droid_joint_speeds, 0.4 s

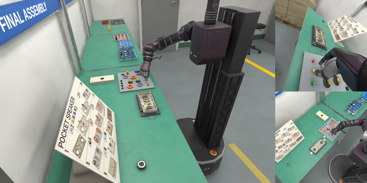R joints 40 51 -51 127 62 -66 2, 400 -84 44, 0 0 -100, 50 87 0, 10, tips 12 23 105, 13 55 105, 5 37 63, -8 34 56, -18 33 50. Torso joints 624. Base. Camera 590 924 624, -10 -82 -56, -99 15 -5

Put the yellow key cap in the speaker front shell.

[-0.11, -0.01, -0.04, -0.10, -0.08, 0.13, -0.09, 0.87, 0.000, 0.000, 0.000, 0.000, 0.000, 0.000, 0.000, 0.000, 0.000, 0.000, 0.000, 0.000, 0.000, 0.000, 0.000, 0.000, 0.000, 0.000, 0.000]
